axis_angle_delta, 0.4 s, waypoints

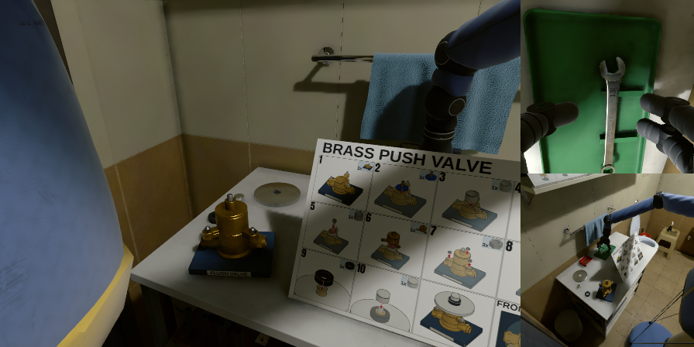R 890 -372 846, 16 -2 -99, 99 2 16, 64, tips 0 -42 169, 15 44 174, -15 44 174. Camera 69 -281 1276, 84 36 -42, 37 -93 -4

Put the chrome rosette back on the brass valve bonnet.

position: -0.5 2.5 0.0; rotation: -0.38 -0.32 -0.87 0.2; gripper: 14.2; thumb: 0.0 -4.3 0.7; index: 0.0 3.8 0.5; middle: 0.0 3.7 0.5
